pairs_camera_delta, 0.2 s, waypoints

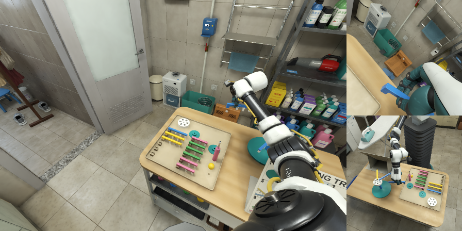R 337 -61 829, 0 74 67, 18 -66 73, 6, tips 15 35 124, 24 56 126, 7 56 125, -10 43 56, -22 42 51. Base. Head -30 42. Camera 790, 0 -74 -67

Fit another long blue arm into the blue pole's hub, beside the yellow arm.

position x=-1 y=+0 z=-1 rotation rx=+0.1 ry=+0.0 rz=+0.0 grip=-6 thumb thumb_x=+4 thumb_y=+24 thumb_z=-9 index index_x=-3 index_y=-13 index_z=-5 middle middle_x=-2 middle_y=-12 middle_z=-6 ring ring_x=+0 ring_y=+0 ring_z=+0 little little_x=+0 little_y=+0 little_z=+0 | base forward=-20 left=-26 turn_left=-5.5
